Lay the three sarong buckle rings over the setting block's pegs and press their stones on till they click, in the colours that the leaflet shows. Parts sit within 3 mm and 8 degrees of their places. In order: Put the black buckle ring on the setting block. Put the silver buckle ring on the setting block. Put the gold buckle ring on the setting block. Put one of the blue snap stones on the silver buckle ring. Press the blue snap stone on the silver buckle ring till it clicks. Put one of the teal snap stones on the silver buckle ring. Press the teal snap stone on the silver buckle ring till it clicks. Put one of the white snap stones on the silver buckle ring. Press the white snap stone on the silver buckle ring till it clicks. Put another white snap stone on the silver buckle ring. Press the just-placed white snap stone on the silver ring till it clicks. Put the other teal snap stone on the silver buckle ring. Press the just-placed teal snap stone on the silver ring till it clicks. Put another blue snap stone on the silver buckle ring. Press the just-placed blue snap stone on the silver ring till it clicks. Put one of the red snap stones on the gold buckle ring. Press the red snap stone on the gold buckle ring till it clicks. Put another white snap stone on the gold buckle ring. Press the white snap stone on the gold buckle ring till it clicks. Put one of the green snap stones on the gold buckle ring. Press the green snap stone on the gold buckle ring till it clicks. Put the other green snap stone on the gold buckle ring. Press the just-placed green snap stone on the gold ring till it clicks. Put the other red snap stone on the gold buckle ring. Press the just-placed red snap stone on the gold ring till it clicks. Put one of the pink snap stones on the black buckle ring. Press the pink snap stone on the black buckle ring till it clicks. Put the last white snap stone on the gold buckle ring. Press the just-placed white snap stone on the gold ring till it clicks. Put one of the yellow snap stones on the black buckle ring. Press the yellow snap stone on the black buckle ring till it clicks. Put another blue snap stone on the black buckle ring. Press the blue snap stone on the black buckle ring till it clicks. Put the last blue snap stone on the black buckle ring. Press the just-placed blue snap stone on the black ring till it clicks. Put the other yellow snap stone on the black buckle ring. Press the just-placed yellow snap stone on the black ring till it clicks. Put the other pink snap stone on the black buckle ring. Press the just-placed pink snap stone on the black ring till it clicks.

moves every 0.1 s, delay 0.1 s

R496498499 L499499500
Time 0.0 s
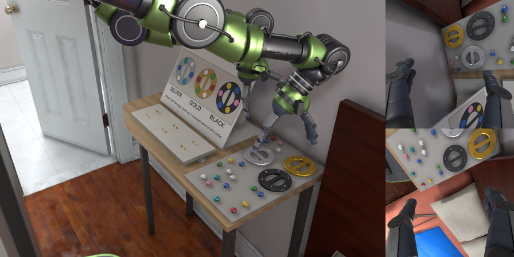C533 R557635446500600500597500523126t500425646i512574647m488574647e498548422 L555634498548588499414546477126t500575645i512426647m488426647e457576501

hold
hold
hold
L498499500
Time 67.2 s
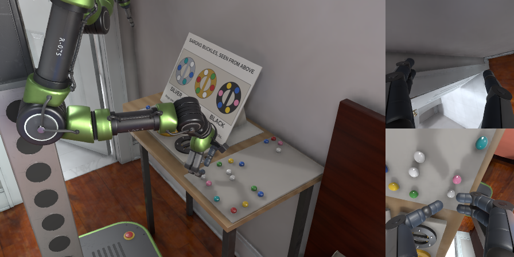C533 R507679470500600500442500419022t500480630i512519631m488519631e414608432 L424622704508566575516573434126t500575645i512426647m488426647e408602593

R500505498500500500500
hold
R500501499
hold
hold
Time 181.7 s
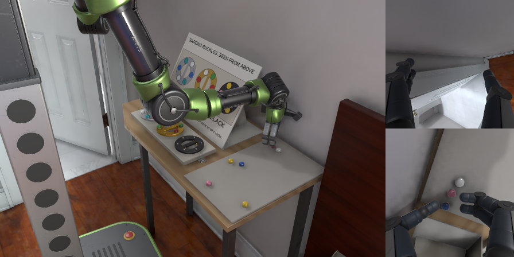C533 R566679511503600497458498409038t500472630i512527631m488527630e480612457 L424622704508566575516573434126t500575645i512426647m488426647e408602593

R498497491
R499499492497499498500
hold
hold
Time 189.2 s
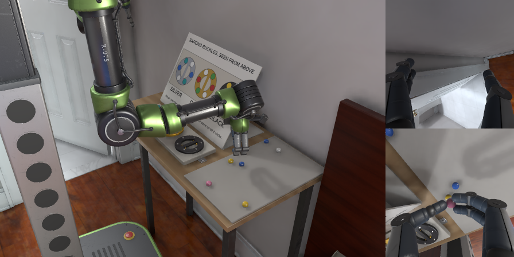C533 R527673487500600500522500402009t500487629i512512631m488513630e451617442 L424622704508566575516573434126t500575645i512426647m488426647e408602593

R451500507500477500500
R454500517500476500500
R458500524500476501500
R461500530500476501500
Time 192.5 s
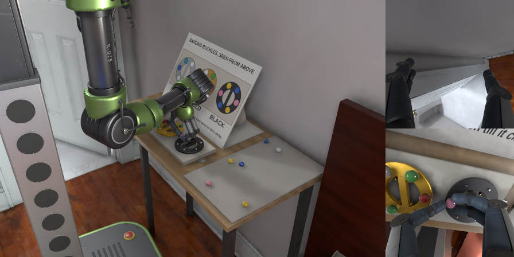C533 R490681517500600500577500436011t500485630i512513630m488514630e450617439 L424622704508566575516573434126t500575645i512426647m488426647e408602593

R500499499
R500493499i500501501
R501487498i500501501
R505485494
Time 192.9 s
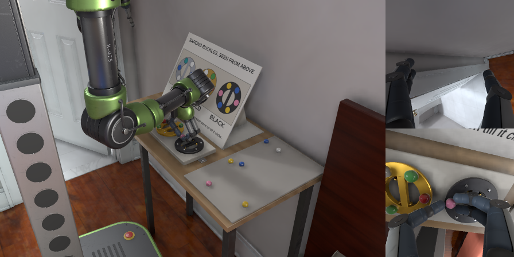C533 R490680517500600500577500436015t500483630i512515630m488516630e450617438 L424622704508566575516573434126t500575645i512426647m488426647e408602593

R509488490i500501500
R509494490
R506499493
R503505497
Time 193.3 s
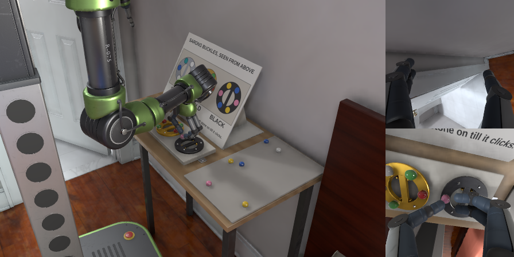C533 R492677515500600500577500436015t500483630i512516630m488516630e449617438 L424622704508566575516573434126t500575645i512426647m488426647e408602593

R501509498
R500512499
R500514498
R500514498
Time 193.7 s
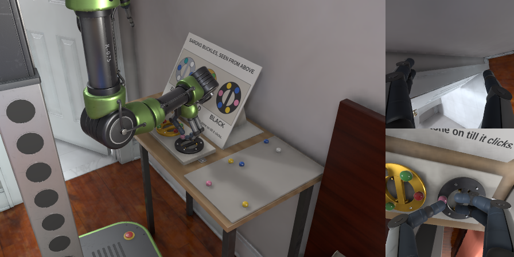C533 R493678515500600501577500436013t500485627i512516630m488516630e449617439 L424622704509566575516573434126t500575645i512426647m488426647e408602593

Rt500496503
Rt500495505
Rt500493507
Rt500492508
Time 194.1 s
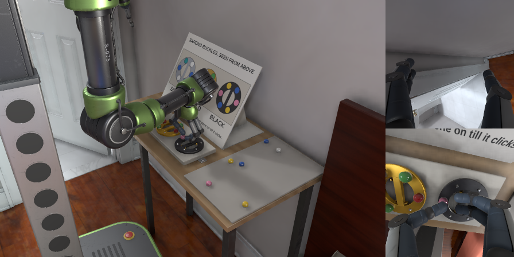C533 R493679515500600501577501436011t500488624i512516630m488516630e450617439 L424622704509566575516573434126t500575645i512426647m488426647e408602593

Rt500491509
Rt500488510i500502500m500502500
R499505497t500485510i500503500m500503500
R499500497t500483510m500503500
R502493495499502500500t500482510
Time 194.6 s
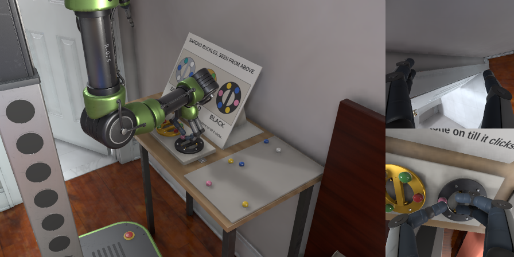C533 R493679515500600501577501436015t500485627i512518630m488518630e450617439 L424622704509566575516573434126t500575645i512426647m488426647e408602593

R506488492499504500500t500482509
R516487484499509499500t500485506
R529486476499514499500t500499499
R539489468500519499500t500509495
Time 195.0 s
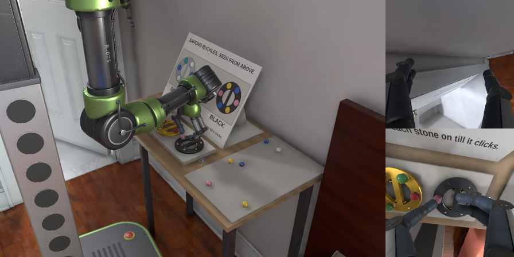C533 R498675511500600500571500430033t500468635i512519631m488519630e448617438 L424622704508566575516573434126t500575645i512426647m488426647e408602593

R545493464500522500500t500511494
R548497462500523500500t500508496
R550498462500524500500
R552499465499524499500
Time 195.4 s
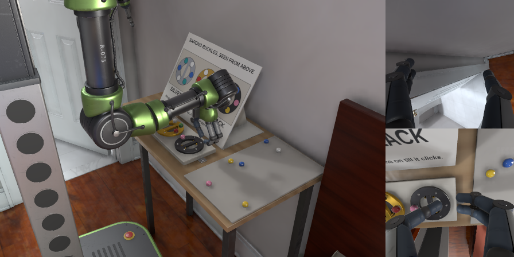C533 R513673500499600501552501414022t500479630i512519631m488519630e448617440 L424622704508566575516573434126t500575645i512426647m488426647e408602593

R553500469499524499500
R556500477499524499500
R559500485500524499500
R560499495500524499500
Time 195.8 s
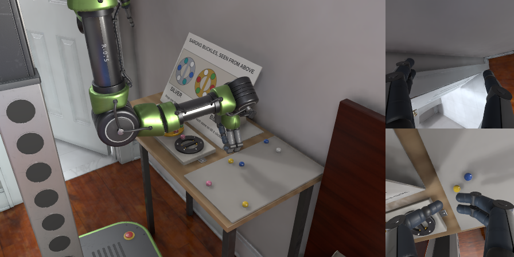C533 R534673491500600500523500403022t500480629i512519631m488519630e455617444 L424622704508566575516573434126t500575645i512426647m488426647e408602593

R560499503500523499500
R559499512500523499500
R557499519500524499500
R555501523500521499500
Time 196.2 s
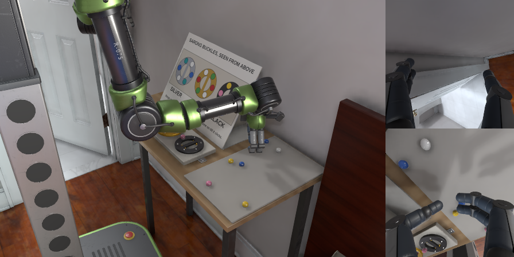C533 R551673494500600500500500400022t500480629i512519631m488519630e469616448 L424622704508566575516573434126t500575645i512426647m488426647e408602593

R552503525500518499500
R545507522500512499500
R536513518
R524515511
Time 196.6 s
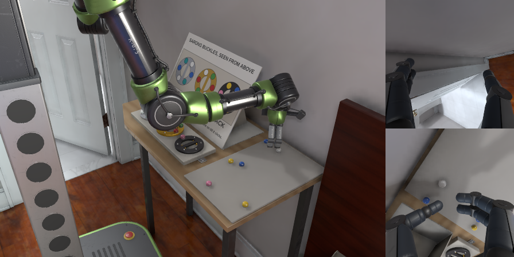C533 R567675502500600500483499401022t500480629i512519631m488519630e483612454 L424622704508566575516573434126t500575645i512426647m488426647e408602593

R513514506
R505510502
R500507500
R499504499
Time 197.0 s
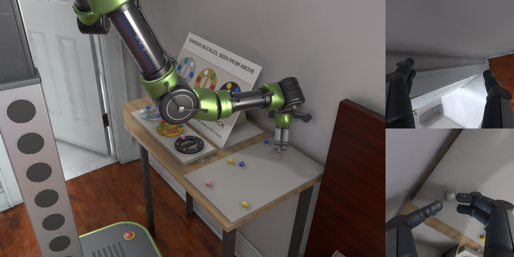C533 R570680504500600500483500401022t500480629i512519631m488519630e487610456 L424622704508566575516573434126t500575645i512426647m488426647e408602593

hold
hold
hold
R500504498
R500508498
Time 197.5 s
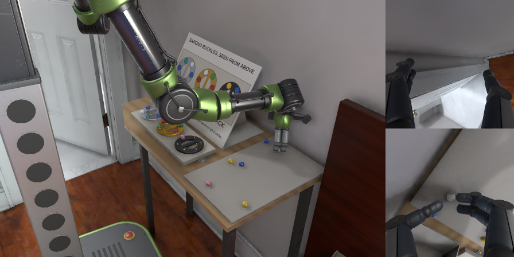C533 R570680504500600500483500401022t500480629i512519631m488519630e487610456 L424622704508566575516573434126t500575645i512426647m488426647e408602593

R500512498
R500513499t500504500i500496500m500496500
R500510499t500505500i500495500m500495500
R499508499t500505500i500495500m500495500
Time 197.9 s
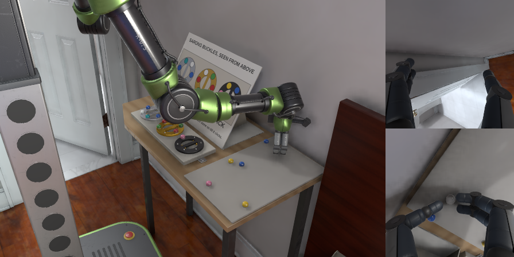C533 R570684504500600500483500401019t500481629i512517631m488517631e488610456 L424622704508566575516573434126t500575645i512426647m488426647e408602593

R499504499t500505500i500495500m500495500
Rt500505500i500495500m500495500
Rt500505500i500495500m500495500
Rt500501500i500499500m500499500
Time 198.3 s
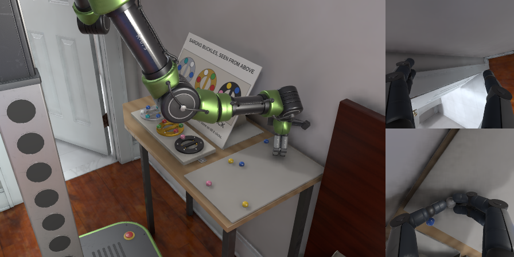C533 R570685504501600500483500401008t500487630i512512631m488512631e488610456 L424622704508566575516573434126t500575645i512426647m488426647e408602593

Rt500502498i500498498m500499498
Rm500499498
Rm500499499
hold
R499497499
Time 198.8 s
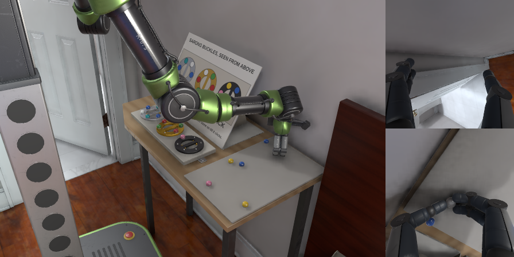C533 R570686504500600500483500401009t500487629i512513631m488512630e488610456 L424622704508566575516573434126t500575645i512426647m488426647e408602593

R499490499
R495481497
R488472494500499500500
R474470489500497500500
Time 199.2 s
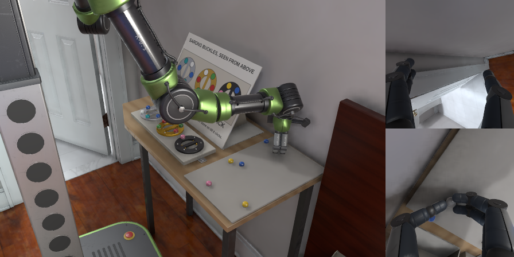C533 R569681503501600500483500401009t500487629i512513631m488512630e486611455 L424622704508566575516573434126t500575645i512426647m488426647e408602593

R457473482500495501500
R443481477500494501500
R435488474500494501500
R432495473500493500500
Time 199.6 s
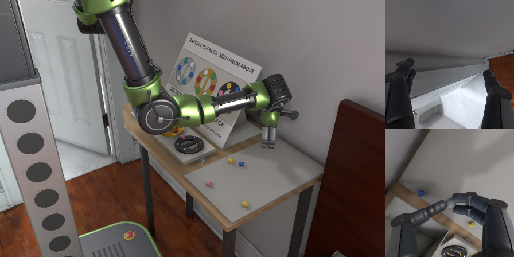C533 R553673497501600500489500401009t500487629i512513630m488512630e470616449 L424622704508566575516573434126t500575645i512426647m488426647e408602593

R431498473500493500500
R431500474500493501500
R430500477500493501500
R429500484500493501500
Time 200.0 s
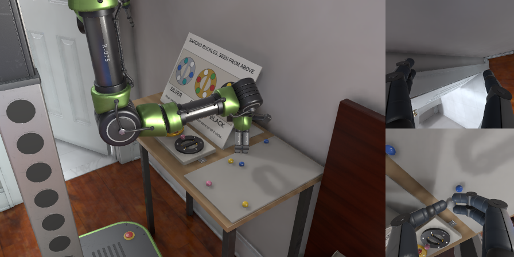C533 R531673489501600500497500400009t500487629i512513630m488512630e449617441 L424622704508566575516573434126t500575645i512426647m488426647e408602593

R428500495500492501500
R430500508500493501500
R433500522500493501500
R439500535500493500500
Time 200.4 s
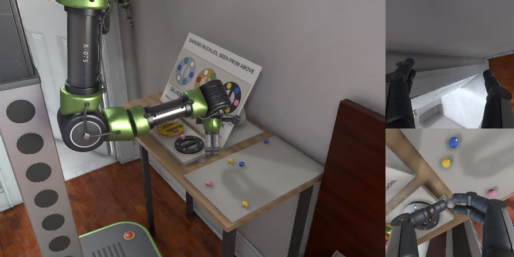C533 R507673490500600500505500400009t500487629i512513630m488512630e432614432 L424622704508566575516573434126t500575645i512426647m488426647e408602593

R445500545501493500500
R450500551501493500500
R452500555501493501500
R455500554501494501500
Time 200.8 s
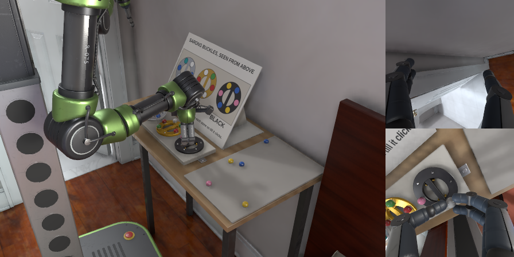C533 R490673505501600499513499401009t500487629i512513630m488512630e436613423 L424622704508566575516573434126t500575645i512426647m488426647e408602593

R458500551501495501500
R463500544
R469501537
R477503527
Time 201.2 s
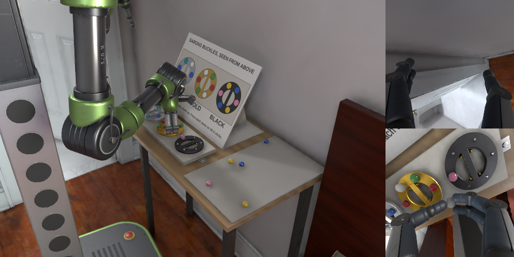C533 R478673521501600499517499402009t500487629i512513630m488512630e445615425 L424622704508566575516573434126t500575645i512426647m488426647e408602593

R486505515
R494505507
R498505502
R499504500
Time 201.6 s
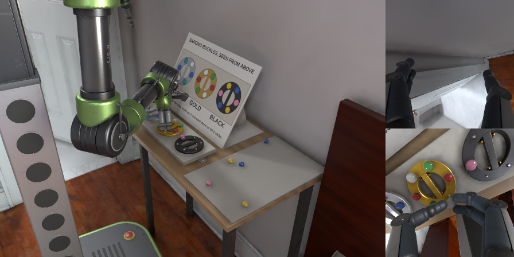C533 R474675525500600500517499402009t500487629i512513630m488512630e447616427 L424622704508566575516573434126t500575645i512426647m488426647e408602593

hold
hold
hold
R499504500
R499509502
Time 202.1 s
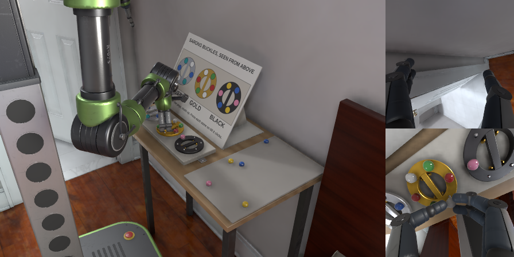C533 R474676525500600500517500402009t500487629i512513630m488512630e447616427 L424622704508566575516573434126t500575645i512426647m488426647e408602593

R499512502
R499511501
R500508500
R500506499
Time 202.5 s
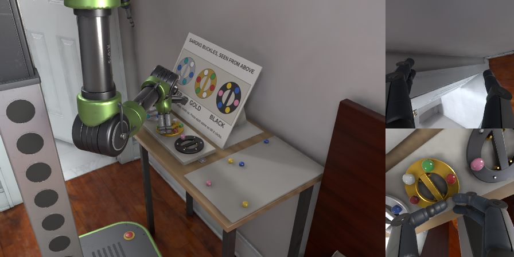C533 R474679526500600500517500402009t500487629i512513630m488512630e448616428 L424622704508566575516573434126t500575645i512426647m488426647e408602593

R500504499
R499502499t500501500i500499499
Ri500499500m500499500
Rt500499500i500501500m500501500
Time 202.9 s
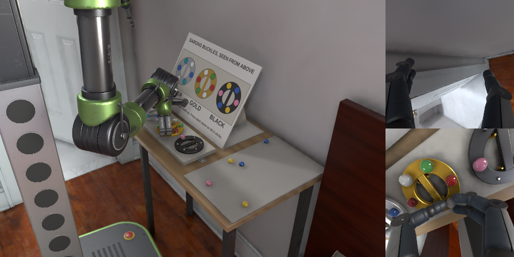C533 R474681526500600500517500402009t500487629i512513630m488512630e448616428 L424622704508566575516573434126t500575645i512426647m488426647e408602593

Rt500498500i500502500m500502500
Rt500497500i500503500m500503500
hold
R500500499
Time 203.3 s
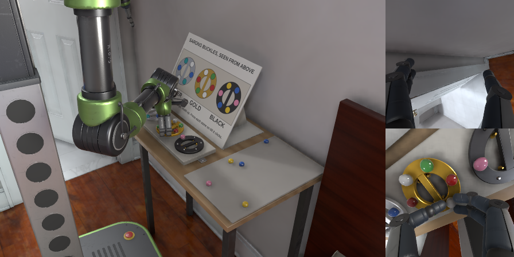C533 R474681526500600500517500402015t500484629i512516631m488515631e448616428 L424622704508566575516573434126t500575645i512426647m488426647e408602593

Rm500501500
R500499499m500501500
R500493498
R500487497
R501485491
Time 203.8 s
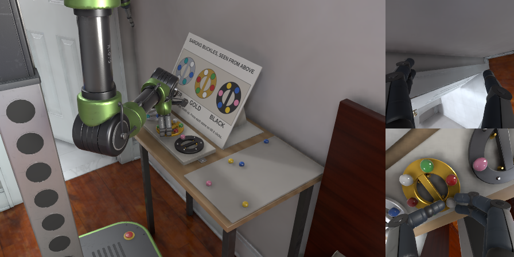C533 R474679526500600500517500402015t500483629i512516631m488516631e448616428 L424622704508566575516573434126t500575645i512426647m488426647e408602593

R502488486
R502494486
R501500490
R501505495
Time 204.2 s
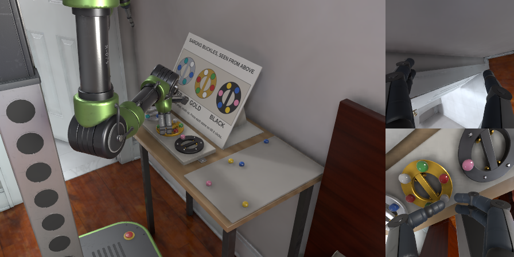C533 R474677522500600500517500402015t500483629i512516631m488516631e446615425 L424622704508566575516573434126t500575645i512426647m488426647e408602593

R500509498
R500512499
R499514498
R499514497t500498502
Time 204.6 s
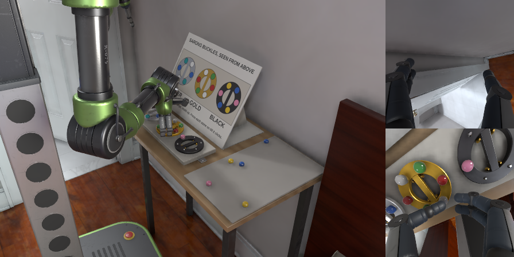C533 R475679523500600501517501402012t500486626i512516631m488516631e446615425 L424622704508566575516573434126t500575645i512426647m488426647e408602593

Rt500496504
Rt500494506
Rt500493507
Rt500492508
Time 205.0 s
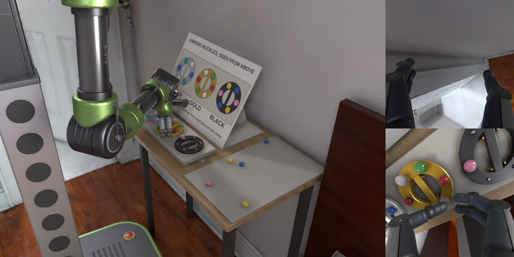C533 R475679523500600501517501402011t500487625i512516631m488516631e446615425 L424622704508566575516573434126t500575645i512426647m488426647e408602593

Rt500491509
R500506495t500486509i500503500m500503500
R500500495t500484509
R502494493t500483509
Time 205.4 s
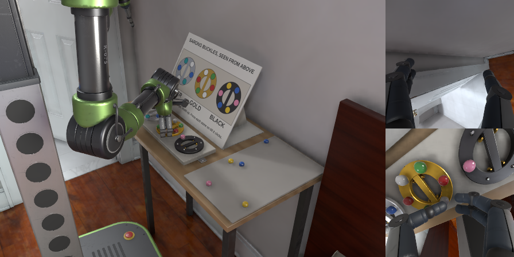C533 R475679522500600501517501402016t500485627i512518631m488518631e446615425 L424622704509566575516573434126t500575645i512426647m488426647e408602593

R505488489t500484509
R513486479t500487506
R523485467t500503498
R533489454500501500500t500509495
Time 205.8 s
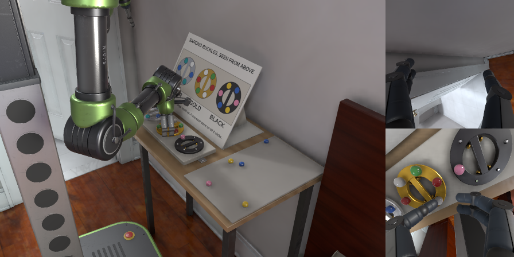C533 R478675517500600500517500402031t500470635i512519631m488519631e443615422 L424622704508566575516573434126t500575645i512426647m488426647e408602593

R539494446
R542497442500502500500t500505497
R543499441
R543499440499502499500t500501499
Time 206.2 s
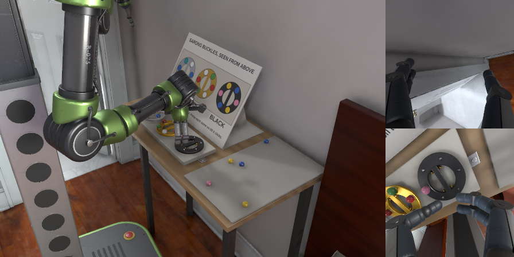C533 R492673499499600501516501401023t500479630i512519631m488519631e432613423 L424622704509566575516573434126t500575645i512426647m488426647e408602593

R543500440
R543500440499502499500
R544500440
R544500439
